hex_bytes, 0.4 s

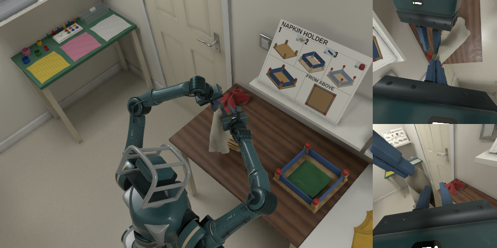R 16 1207 1013, -24 26 94, 97 0 25, 25. L -25 1148 1009, 33 89 32, -93 37 -8, 2. Base. Camera 2369, -11 78 61, 99 14 0

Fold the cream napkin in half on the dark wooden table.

7FD7F58F28008177F6C6E800800800800800800FFF800800800
